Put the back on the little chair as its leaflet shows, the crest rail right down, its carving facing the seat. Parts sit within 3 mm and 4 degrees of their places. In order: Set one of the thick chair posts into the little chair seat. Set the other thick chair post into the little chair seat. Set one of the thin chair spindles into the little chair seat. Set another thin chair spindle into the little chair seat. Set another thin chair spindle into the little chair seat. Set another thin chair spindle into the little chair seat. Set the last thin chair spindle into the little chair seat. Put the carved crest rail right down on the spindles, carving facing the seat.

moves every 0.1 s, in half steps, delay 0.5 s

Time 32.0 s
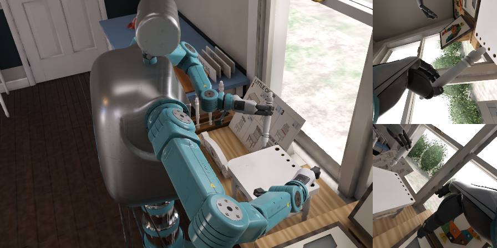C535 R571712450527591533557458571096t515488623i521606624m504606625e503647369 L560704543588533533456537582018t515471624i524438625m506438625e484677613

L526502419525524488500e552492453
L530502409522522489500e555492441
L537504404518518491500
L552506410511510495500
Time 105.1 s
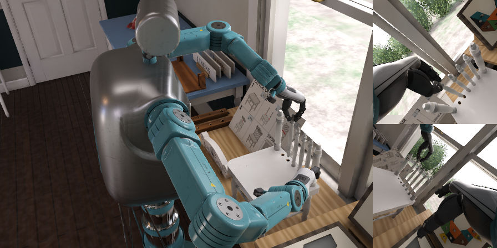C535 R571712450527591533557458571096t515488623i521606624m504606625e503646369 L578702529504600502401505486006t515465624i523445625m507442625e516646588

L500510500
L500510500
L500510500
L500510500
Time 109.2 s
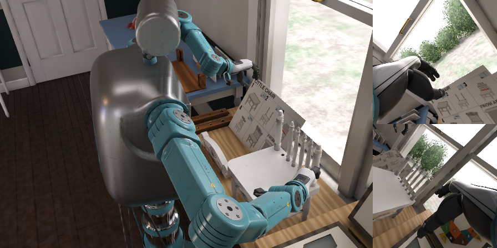C535 R571712450527591533557458571096t515488623i521606624m504606625e503647369 L545696591537589527428546447033t515477624i524429625m507429625e472647628

L428526577499470502500
L426526576498470503500
L426526576494472505500
L426528576488472507500
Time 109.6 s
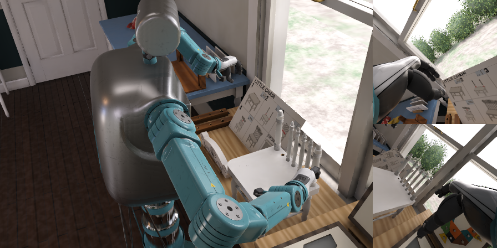C535 R571712450527591533557458571096t515488623i521606624m504606625e503647369 L530700609530589533441545432033t515477624i524429625m507429625e455648631

L426528573480474508500
L426526573476476510500
L427528571472476510500
L430532571470478509500e429496473
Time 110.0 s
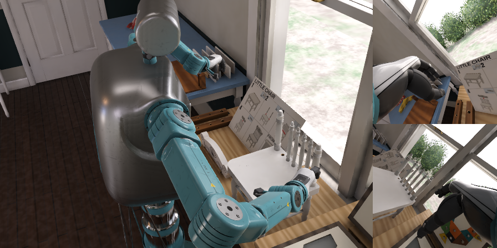C535 R571712450527591533557458571096t515488623i521606624m504606625e503647369 L516705624522590537455543422033t515477624i524429625m507429625e442648632

L431540569471480507500e442500475
L430550566474482506500e460500480
L435562563478482504500
L444574554484484501500
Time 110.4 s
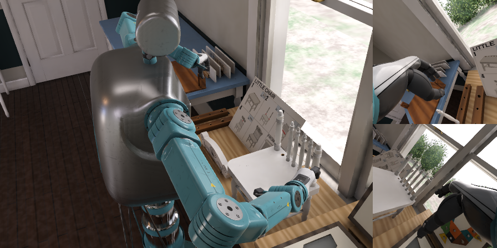C535 R571712450527591533557458571096t515488623i521606624m504606625e503647369 L498712642508596526471527408033t515477624i524429625m507429625e420645627

L460588538492490502500
L475594522
L489584512
L498570503
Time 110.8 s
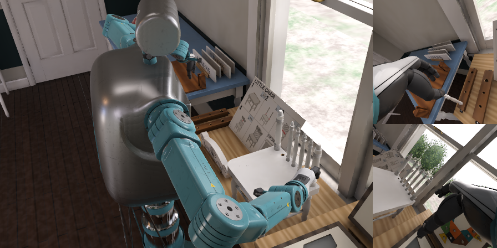C535 R571712450527591533557458571096t515488623i521606624m504606625e503647369 L483722655501600506484506401033t515477624i524429625m507429625e411645623

L498552499
L499536497
L500522500
L500516500
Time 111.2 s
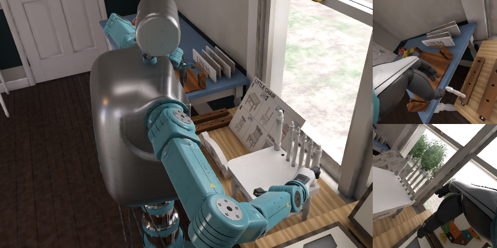C535 R571712450527591533557458571096t515488623i521606624m504606625e503647369 L475741662500600499491499400033t515477624i524429625m507429625e419646627

L500510500
hold
hold
hold
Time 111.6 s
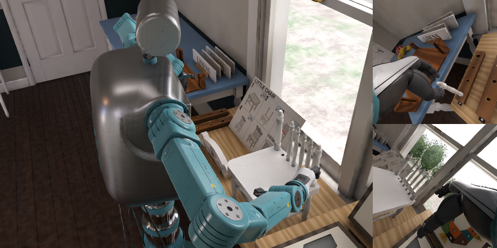C535 R571712450527591533557458571096t515488623i521606624m504606625e503647369 L475750663500600500491500400033t515477624i524429625m507429625e425648629

Lt500495500i500505500m500505500
hold
Li500505500m500505500
Lt500496500i500505500m500505500
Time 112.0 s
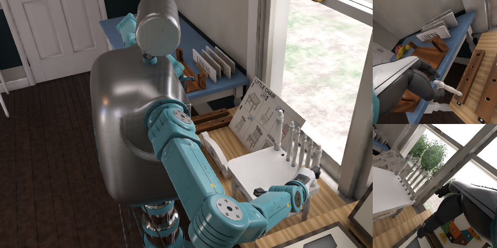C535 R571712450527591533557458571096t515488623i521606624m504606625e503647369 L475753662500600500490500400033t515477624i524429625m507429625e427648629

Lt500496500i500505500m500505500
Lt500496500i500506500m500505500
Lt500496500i500506500m500505500
Lt500496500i500506500m500505500
Lt500496500i500506500m500505500
